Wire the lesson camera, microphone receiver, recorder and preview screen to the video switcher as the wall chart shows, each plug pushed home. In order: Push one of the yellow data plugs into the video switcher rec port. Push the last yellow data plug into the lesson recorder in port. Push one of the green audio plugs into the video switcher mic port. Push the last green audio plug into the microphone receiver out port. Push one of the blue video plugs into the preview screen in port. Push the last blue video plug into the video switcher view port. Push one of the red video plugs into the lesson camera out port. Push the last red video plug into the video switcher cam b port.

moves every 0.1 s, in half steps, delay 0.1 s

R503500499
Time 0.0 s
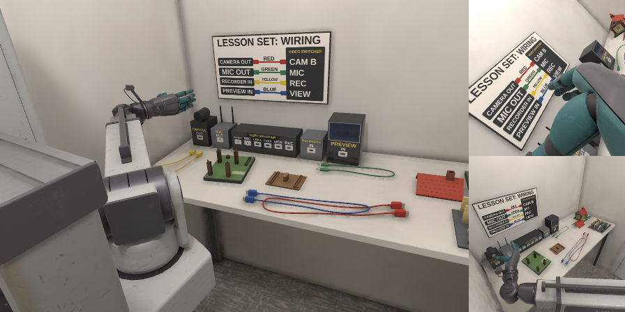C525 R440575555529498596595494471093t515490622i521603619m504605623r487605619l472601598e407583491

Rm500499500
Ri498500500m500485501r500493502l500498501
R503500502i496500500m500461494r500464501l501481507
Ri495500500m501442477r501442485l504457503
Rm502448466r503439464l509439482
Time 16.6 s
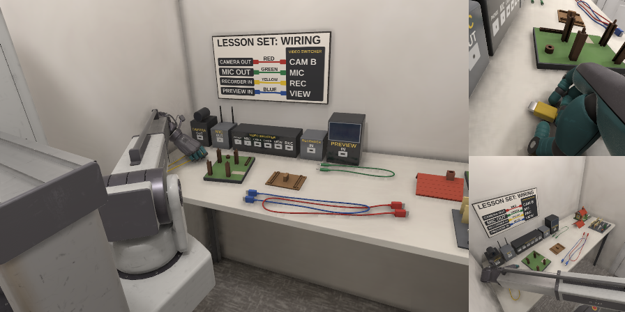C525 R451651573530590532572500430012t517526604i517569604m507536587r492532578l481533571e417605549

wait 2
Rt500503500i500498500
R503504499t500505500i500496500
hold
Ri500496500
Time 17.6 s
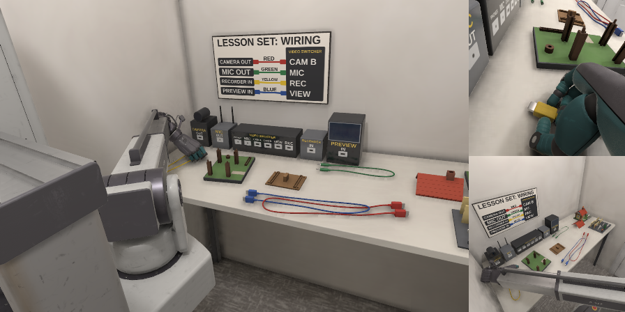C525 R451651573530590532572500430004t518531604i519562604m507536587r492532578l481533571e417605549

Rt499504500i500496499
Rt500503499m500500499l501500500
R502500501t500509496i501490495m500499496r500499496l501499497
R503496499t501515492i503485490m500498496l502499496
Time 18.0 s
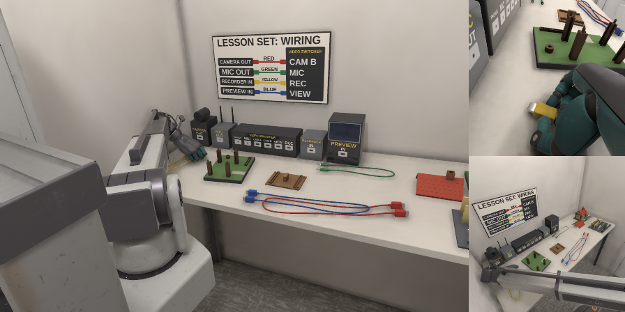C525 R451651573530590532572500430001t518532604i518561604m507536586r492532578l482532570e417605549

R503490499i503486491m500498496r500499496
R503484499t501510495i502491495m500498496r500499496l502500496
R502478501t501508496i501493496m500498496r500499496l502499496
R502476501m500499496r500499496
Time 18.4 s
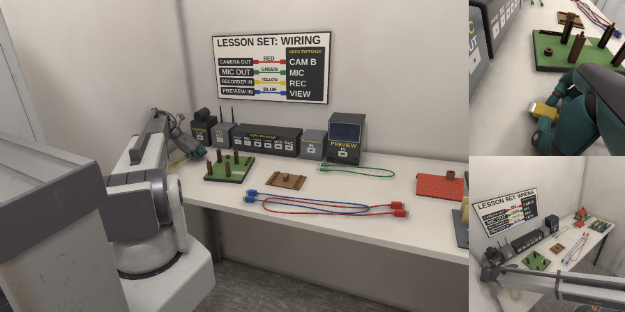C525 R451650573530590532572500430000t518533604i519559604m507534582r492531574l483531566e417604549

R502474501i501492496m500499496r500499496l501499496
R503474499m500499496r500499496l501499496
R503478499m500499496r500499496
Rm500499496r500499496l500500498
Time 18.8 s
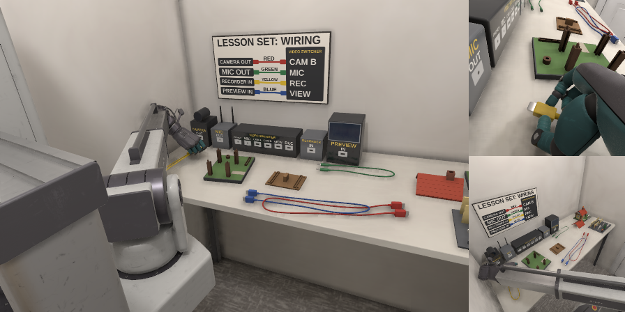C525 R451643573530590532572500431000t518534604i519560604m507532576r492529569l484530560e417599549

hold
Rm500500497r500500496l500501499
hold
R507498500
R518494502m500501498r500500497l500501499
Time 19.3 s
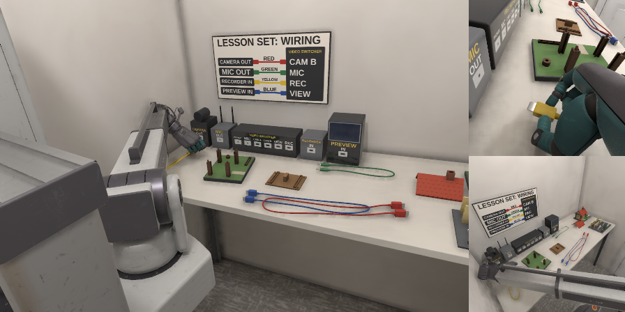C525 R451643573530590532572500431000t518534604i519560604m507532572r492529565l483530557e417598549

R534488506500502500500
R552480509500506500500
R569478508500508500500
R580480503499508502500
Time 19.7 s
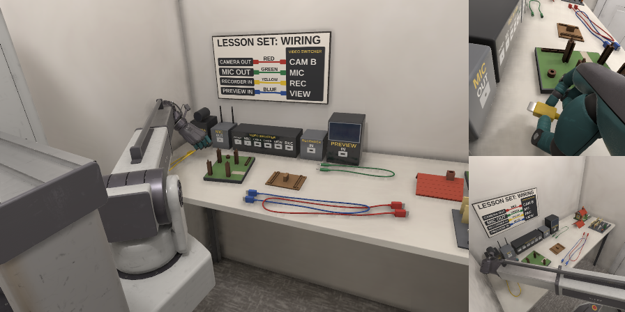C525 R460640574531590531570500429000t518534604i519560604m507533570r492529564l483531556e423596551

R585482495499510502500
R586486483499512502500
R586492476497512501500
R585498471496510502500
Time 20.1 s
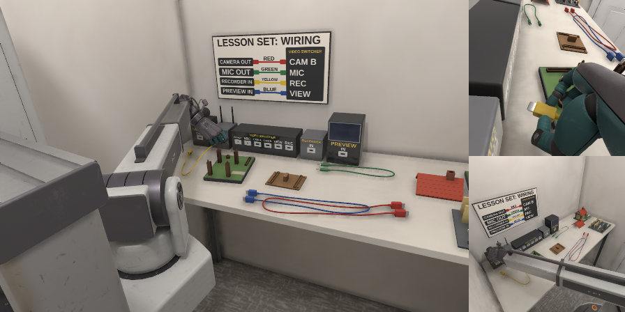C525 R478636572532591527564500423000t518534604i519560604m507533570r492528564l483531556e439592552

R584500465499508502500
R585498463500508500500l501500501
R583498462t500508496i501490495
R581498458i501491495
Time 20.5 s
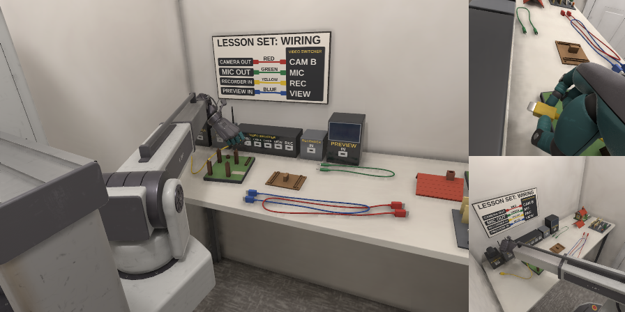C525 R496636565533591524559500420000t518534604i519560604m507533570r492528564l483531556e455591548

R579496454501494498500
R577494453501488498500
R577492451502484497500t501509494i502490494
R574492448504480498500t501511493i502488493
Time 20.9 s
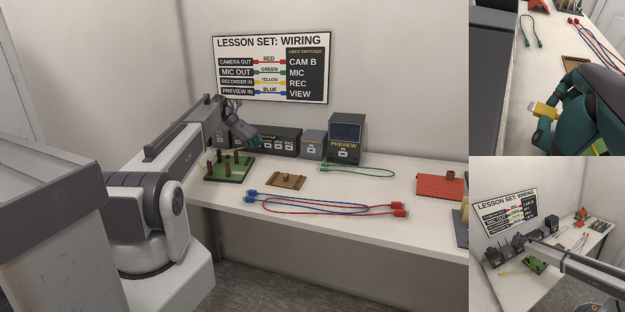C525 R513635555532591527564500423000t518534605i519560604m507533570r492529564l483531556e470591538

R569490445504476501500t501513493i503487492
R561488442503472502500t501514492i503486491
R552488444504470505500t501516490i503484490
R546488449504470505500
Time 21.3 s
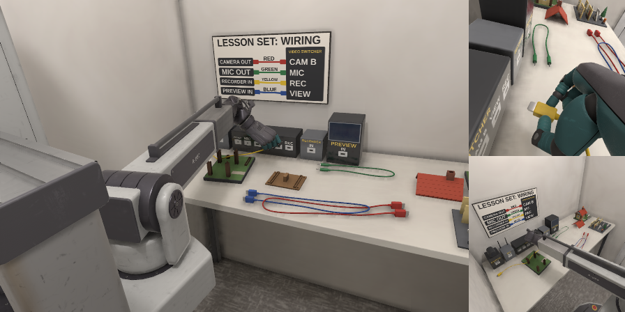C525 R527633543525590535578503437000t518534605i519560604m507533570r492529564l483531556e481589520

R535490459504474505500t501512493i502488493
R525492471502482504500t501510494i501490494
R515496481501490503500t501509494i500491495
Rt501508495i498492496
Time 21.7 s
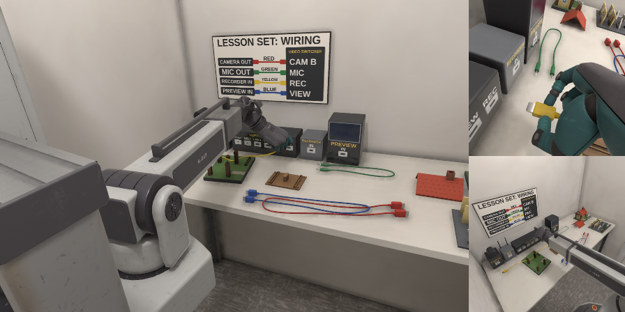C525 R533631536515590540587507451000t517534605i522560604m507533570r492529564l483531556e489586504

hold
hold
hold
R506506506
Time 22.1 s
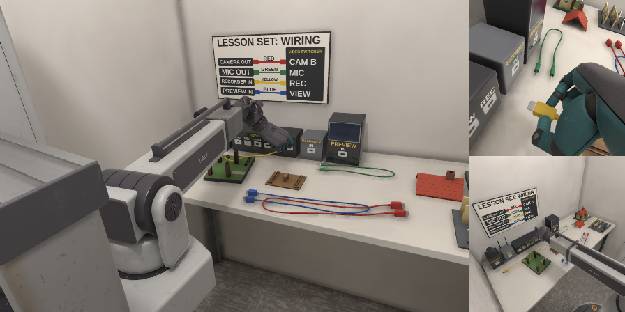C525 R533631535515590540587507452000t518534605i518560605m507533570r492529564l483531556e490586502

R509512511
R514520519497502501500
R516528526
R518532531499502502500
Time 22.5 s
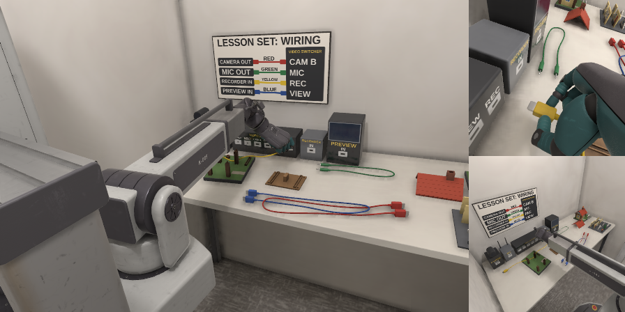C525 R535635538515591539587507451000t518534605i518560605m507533570r492529564l483531556e491588505

R517530528499502502500
R513522521
R508514513499500502500
R506506506
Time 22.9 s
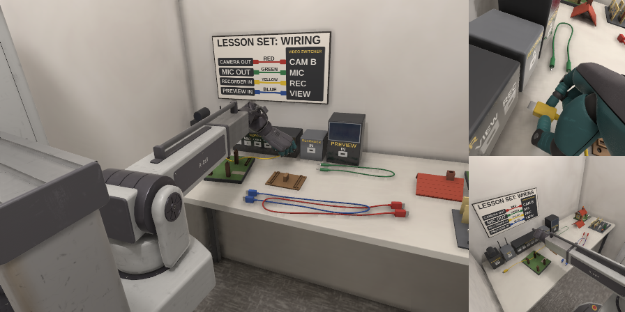C525 R538640544515591538586507450000t518534605i518560605m507533570r492529564l483531556e494593512

R503502502
hold
hold
R507500512501494498500
R512500525502488497500
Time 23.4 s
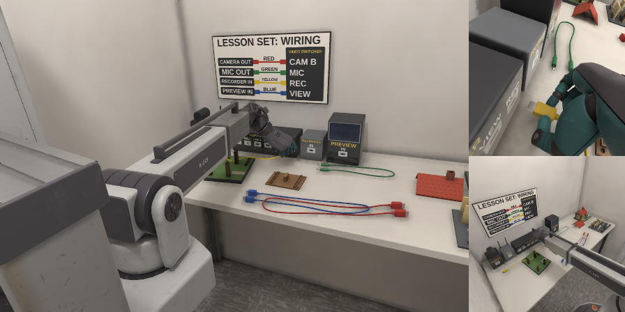C525 R538641544514591538587507451000t518534605i518560605m507533570r492529564l483531556e495593513

R512500522503490499500
R510500514
R508500513
R507500512
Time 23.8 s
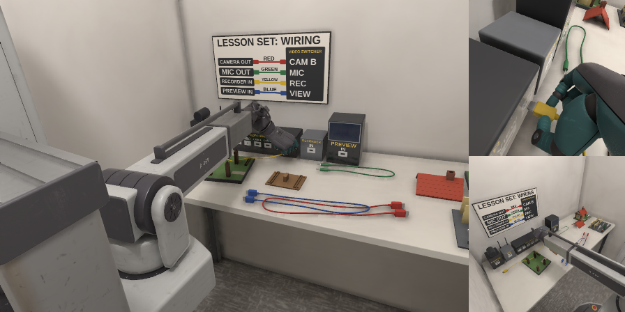C525 R540641549512591540589507456000t518534605i518560605m507533570r492529564l483531556e497594515

R504500508
Rt501509495i502489494
Rt502511494i503488493
Rt502512493i503486492
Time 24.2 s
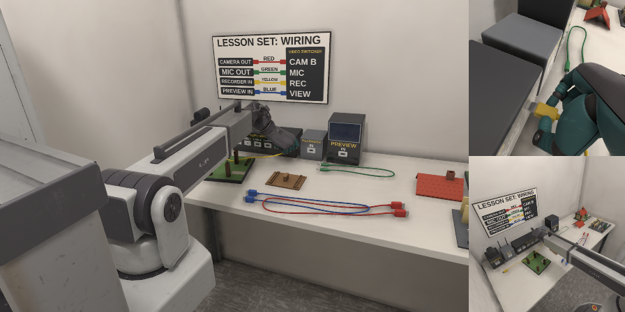C525 R541641549513591540589507455000t517534604i518560605m507533570r492529564l483531556e497594516

R502502504t503515491i503485490
R498502496t503516491i501484490
R495500487t503514492i503486491
R495500487t502509495i502490495
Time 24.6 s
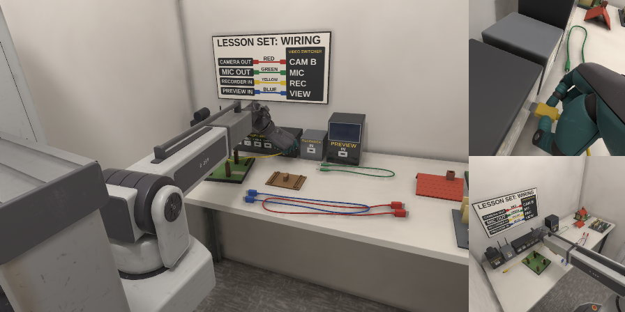C525 R540641549513591540589507456000t517534605i519560604m507533570r492529564l483531556e497594516

Rt501507496i501492496
R501500498t501508495
hold
Ri502491495
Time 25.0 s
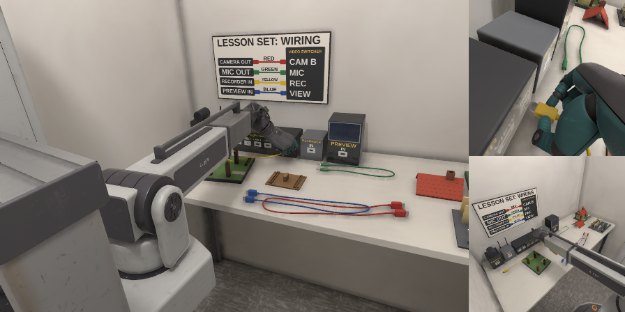C525 R540641548513591540589507456000t517534605i518561605m507533570r492529564l483531556e496594514

hold
R502498501504498498500
R502496501510494492500
R503498502512494493500
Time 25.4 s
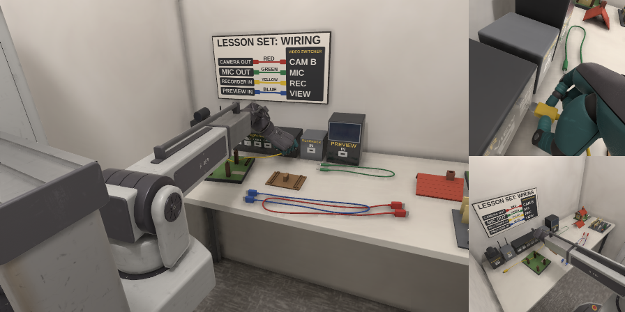C525 R540640548513590542590507457000t517534605i519561605m507533570r492529564l483531556e496594514

R506500506
R507500512
R507500514
R506500509
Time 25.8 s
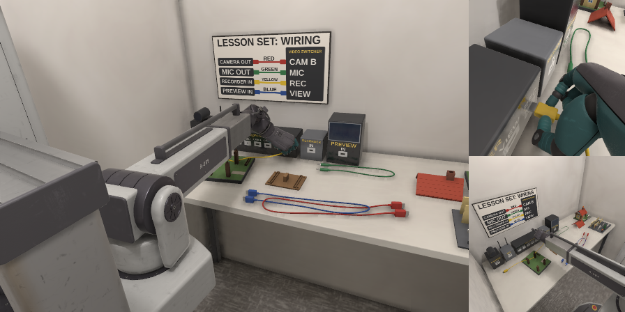C525 R540640550514588546591507459000t517534604i519561605m507533570r492529564l483531556e496595512

R506500506
Rt503510495i502489494
Rt503511494i502487492
Rt503513493i502486491
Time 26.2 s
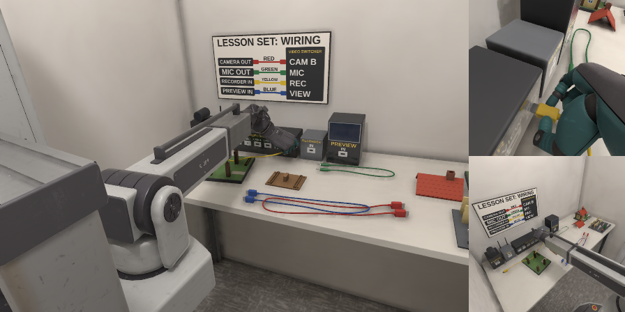C525 R541640550515588546591507459000t516534604i519560604m507533570r492529564l483531556e496595513

R502502501t504515491i503484490
R496502492t504516491
R495502489t503516491i500484490
R498500492t502514491i502486491
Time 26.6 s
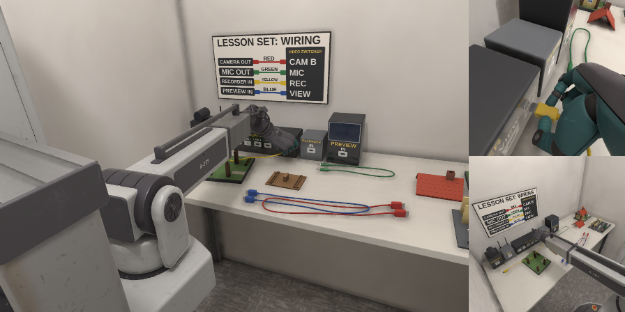C525 R540640549515588546591507459000t517534605i519560604m507533570r492529564l483531556e496595512

Rt501510494i501490494
Rt501507496i501492496
hold
hold
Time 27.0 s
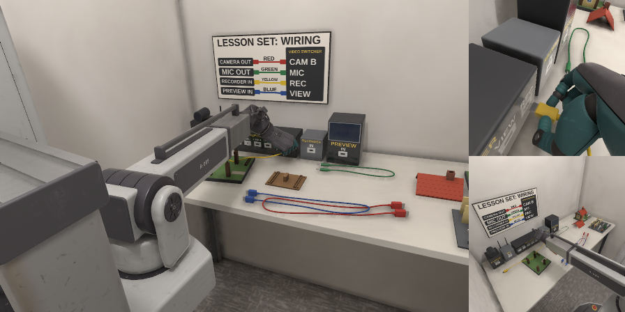C525 R540640548514588546591507459000t517534605i519560604m507533570r492529564l483531556e495595511

R503506499
R504510498503500499500
R506506502
R507502507
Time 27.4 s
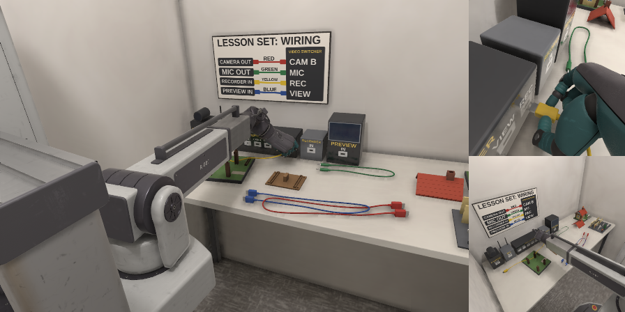C525 R540641548515587547591507459000t517534605i519561605m507533570r492529564l483531556e495596511

R508500513
R508500513
hold
Rt502509495i502489494
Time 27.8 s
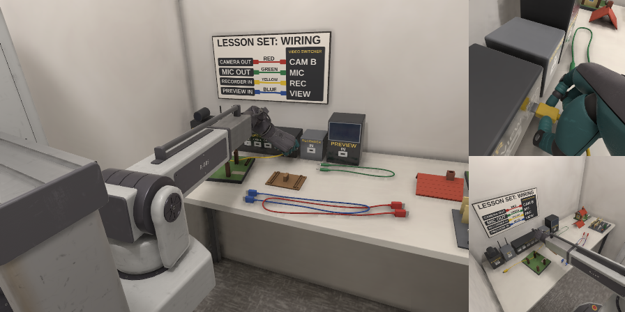C525 R541641550515587547591507459000t516534604i519561604m507533570r492529564l483531556e497596513

Rt502510495i502488493
Rt503512493i502486491
Rt503516491i503483489
R502500504496504502500t504520487i504480485
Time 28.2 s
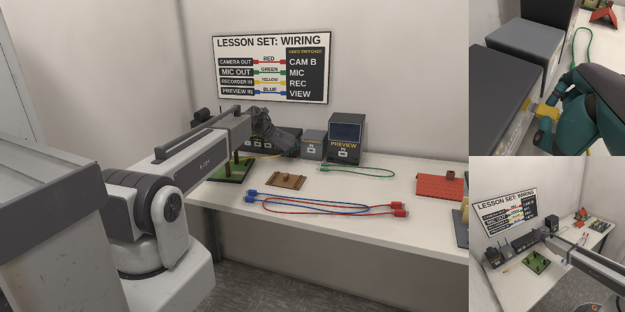C525 R541641550515587547591507459000t516534604i520560604m507533570r492529564l483531556e497596513

R501498506495510504500t504521487i503480485
R502500508
R503502509498504503500
R505502511
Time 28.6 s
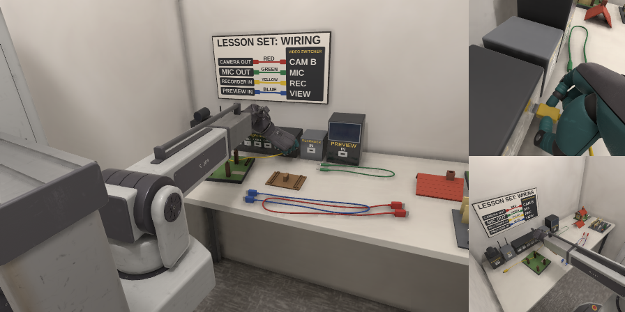C525 R541641551515588544589507454000t515534604i519560604m507533570r492529564l483531556e497595515

R507502514501500503500
R508502517501500503500
R509502518
R509504516499500502500
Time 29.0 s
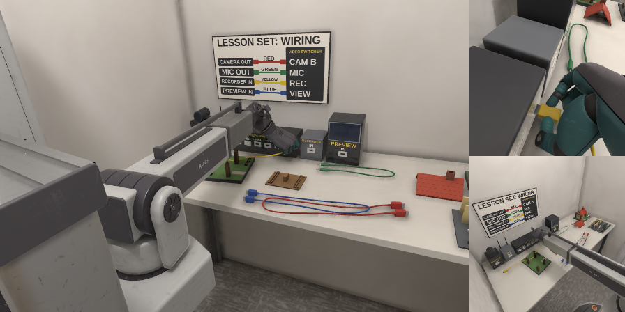C525 R542641552514589544588509453000t514534604i519560604m507533570r492529564l483531556e498595517

R505504513
hold
hold
R505504513
R509504516
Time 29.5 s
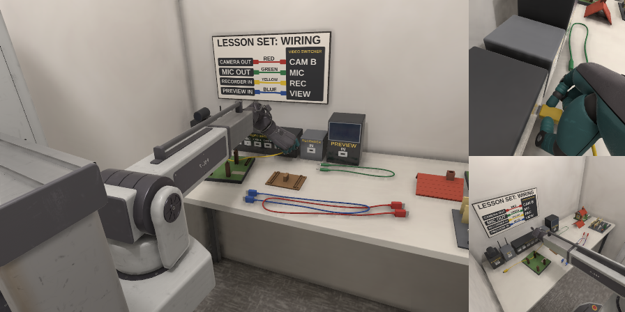C525 R542641552514589544588510453000t514534604i519560604m507533570r492529564l483531556e498595518

hold
hold
R503502509
hold
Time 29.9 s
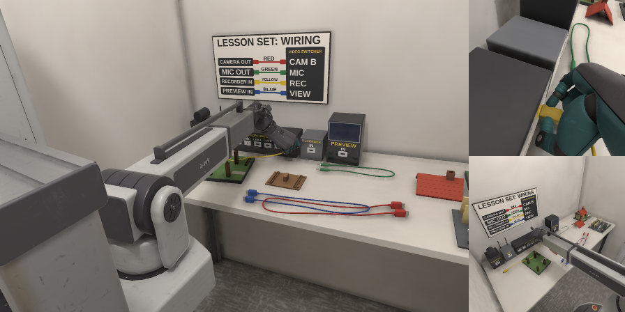C525 R543641553514589544588510453000t514534604i519560604m507533570r492529564l483531556e499595519

hold
R501502503499498497500
R499500497499496494500
R501500496
R499500497498498499500t504521485
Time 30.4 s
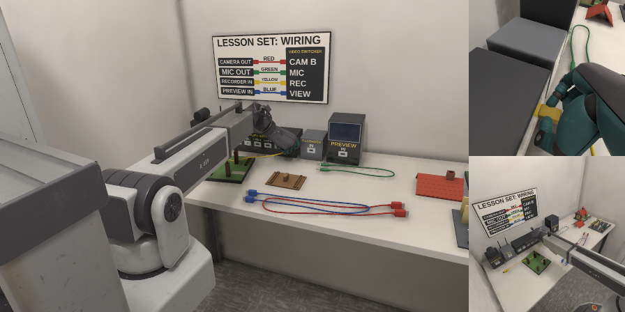C525 R542641552515588544588508454000t515534605i519559604m507533570r492529564l483531556e498595517

Rt504520486i504482487
Rt503517489i503485490
Rt503516490i503485491
Rt502512492i502488493m500500499l501500500
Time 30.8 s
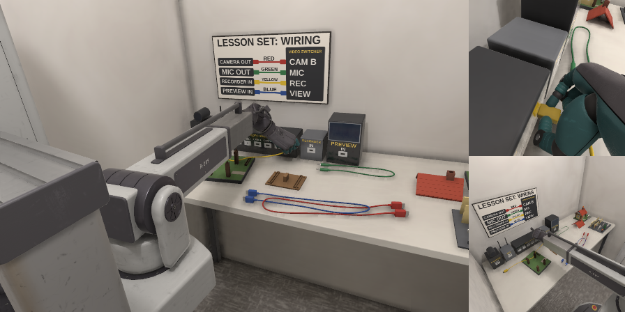C525 R542641552515588544589507455000t516534605i519559604m507533570r492529564l483531556e498595517

Rt501508495i501492496
R503500499t500503498i500497498m500500499l500500501
R502502501t500499500i500500499m500500501r500500501l500500501
Rr500500501
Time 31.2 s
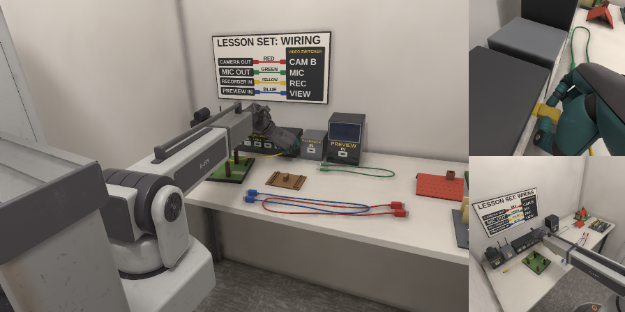C525 R542641552515589544589507455000t516534605i518561604m507533570r493528564l483531556e498595517

R503500499t500499500i501500500r500500499
R501492498t500499500r500500499
R498480492t501497499i500502500
R493464478t500494499i498506500m500501505r500500503l500500503
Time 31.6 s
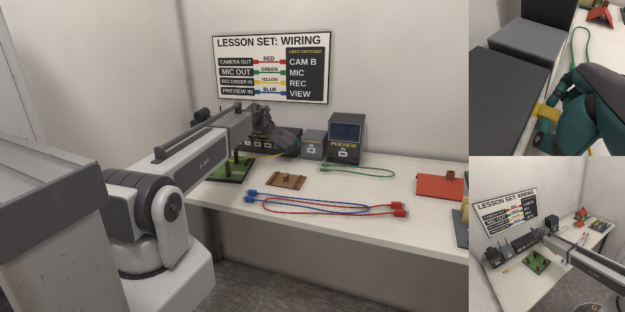C525 R542641552515589544589507455000t516532606i519562605m507533571r493528564l483531557e498595517

R487452465498500499500t501495499m500502510r499499505l500500505
R480446451497498498500t501498500m500502511r499501509l500500505
R479450442494498498500i500501501m500502508r499501506l500501509
R482460452t501501500m500501505r500501504l500500504
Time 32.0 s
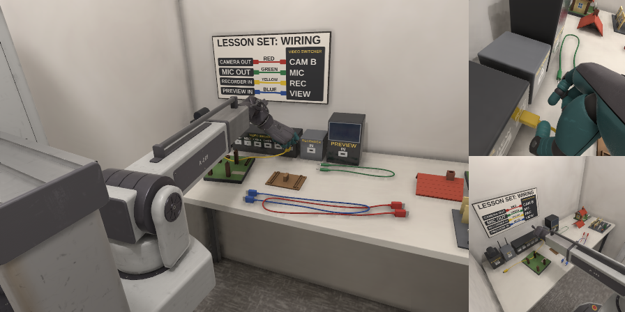C525 R539631545516589543589506455009t516527604i518568605m507534579r492528569l483531561e494587510

R490474469497500498500m499501503r500502505l499501505
R496488485m499501503r500502504
Rm500501503l500501505
hold
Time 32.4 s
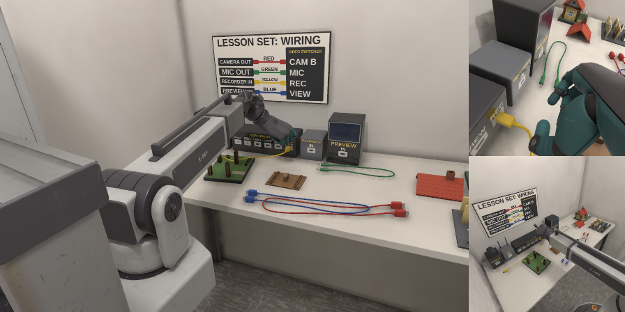C525 R536625537517590541589503455009t517528604i518568606m506535584r492530576l482532567e491582503

hold
R492498504500494500500t500498500i500501500
R478496512500488500500i500502500
R458494520500480500500t500498500
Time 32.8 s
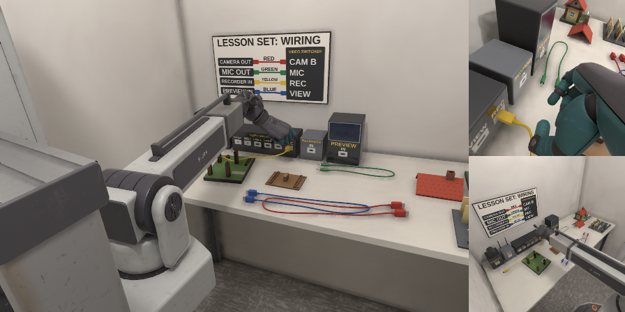C525 R534625538516590541591503458010t517527604i518568606m507536586r492531578l482532570e490582503

R440490527500474500500
R427488533498468499500
R421486538498462499500
R418486539500460500500
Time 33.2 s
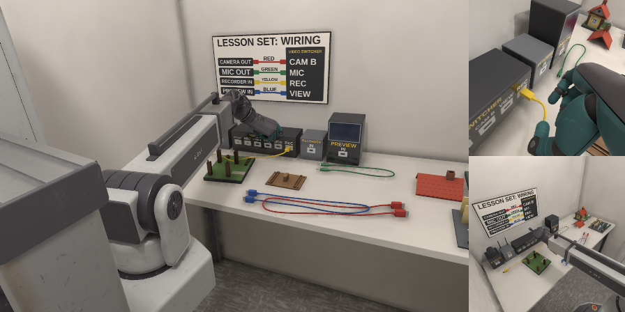C525 R520622544508590543597502478012t518526604i518570606m507536587r492531578l482532570e481580502

R415486539501462498500
R415486539501462498500
R417488541500460500500
R418494539502460501500
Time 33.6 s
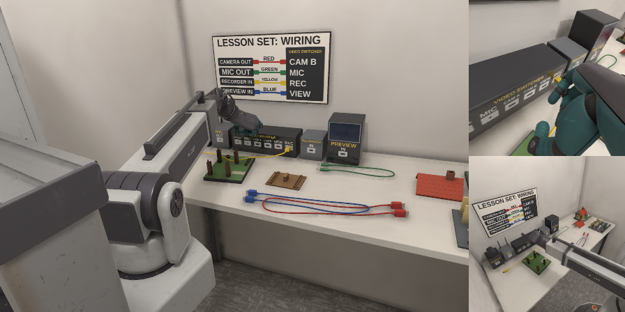C525 R501619553497590543600500507012t518526604i518570606m507536587r492531578l482532570e470578502

R417500538502460501500
R417506538502460501500
R417512538502460501500
R419514537501462503500
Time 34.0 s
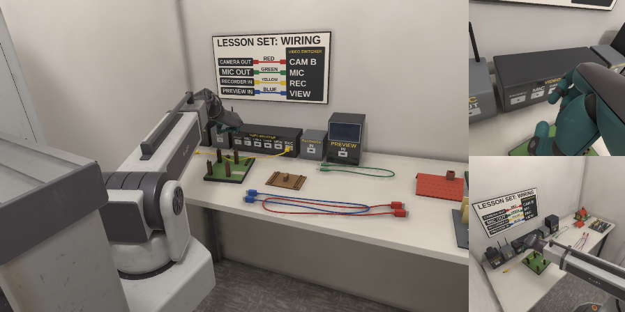C525 R482620561485590541594499535012t518526604i518570606m507536587r492531578l482532570e461578503

R419514537501462503500
R417514538501460503500
R417516538501460503500
R418516539502460501500
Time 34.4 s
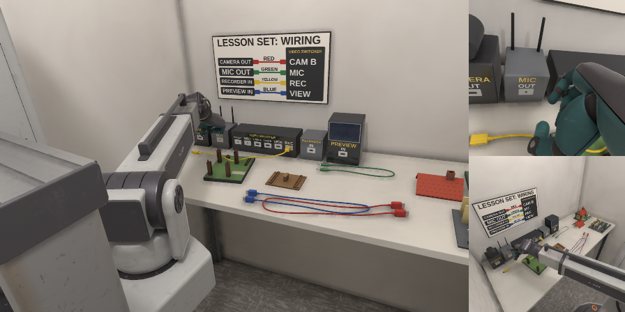C525 R463623569474590534580500561012t518526604i518570606m507536587r492531578l482532570e454581507

R419514537502462501500
R424514533499464502500
R434512530499468502500
R453508524501476503500
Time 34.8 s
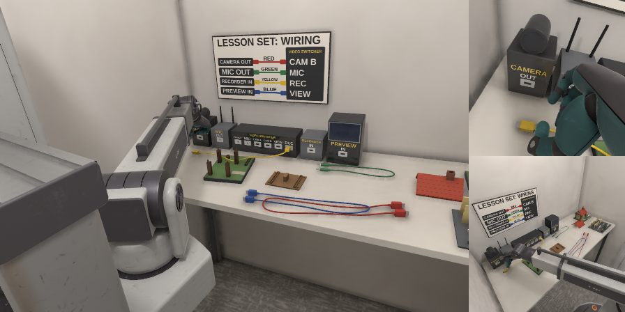C525 R445626577466590526560500580012t518526604i518570606m507536587r492531578l482532570e447583513

R470504516501486503500
R487502508501494503500
hold
hold
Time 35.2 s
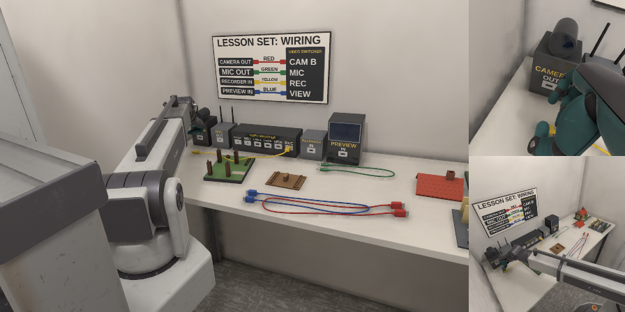C525 R438627579463590523553500585012t518526604i518570606m507536587r492531578l482532570e444584517

hold
hold
R507508500500496500500
R513518502500494500500
R524534504500490500500
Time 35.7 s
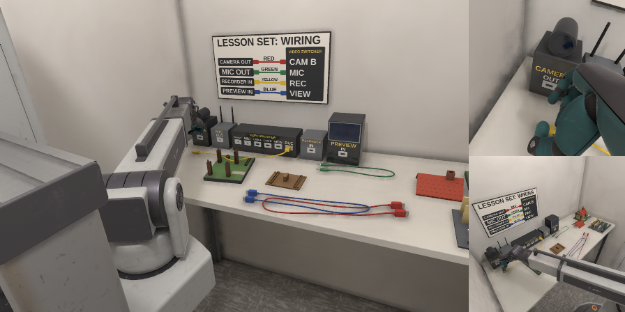C525 R439628579462590522552500586012t518526604i518570606m507536587r492531578l482532570e445585517

R529548503500488500500
R533552505500486500500
R533550505500486500500
R527538503502490501500
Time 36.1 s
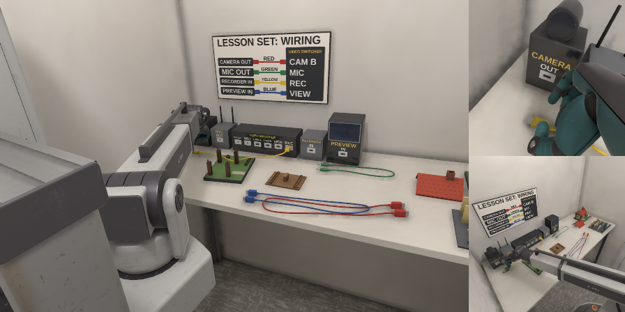C525 R444637580461590519544500590012t518526604i518570606m507536587r492531578l482532570e452593519

R516524501502494501500
R509510501500496500500
R504504501
hold
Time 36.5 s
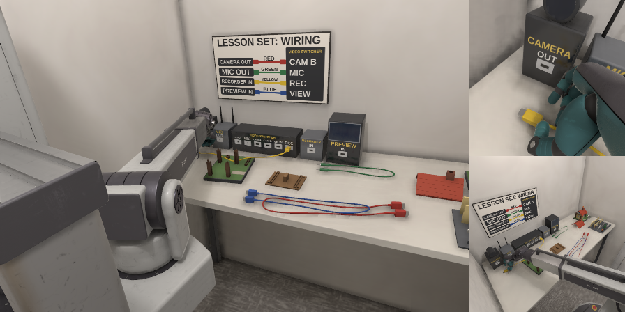C525 R448643581460590517539500592012t518526604i518570606m507536587r492531578l482532570e457598520

hold
R494508501500504500500
R488518504500508500500
R487528505500510500500
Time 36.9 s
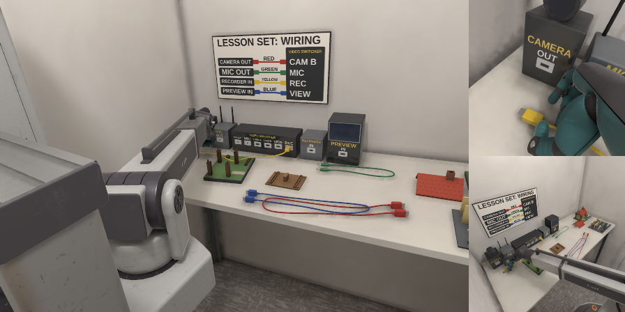C525 R447644581460590517539500592012t518526604i518570606m507536587r492531578l482532570e456599520

R487530505500510500500
R493526503
R500518500
R503508499
